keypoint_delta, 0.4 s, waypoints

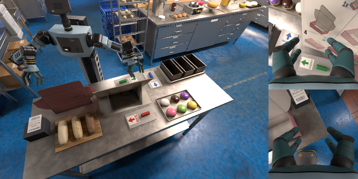R -712 673 586, -4 82 -57, -100 0 6, 72, tips 19 -44 131, 19 44 131, -19 44 131, -19 -44 131. L 39 668 698, 35 83 -43, -78 0 -63, 72, tips 19 44 131, 19 -44 131, -19 -44 131, -19 44 131. Base. Camera 863, 2 78 63, 100 -2 0

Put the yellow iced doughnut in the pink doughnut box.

R501500500505500500496499500t500500500i500500499m500500499r500500499 L500500500497500498504500503t500500500i500500500m500500500r500500500 B442604464
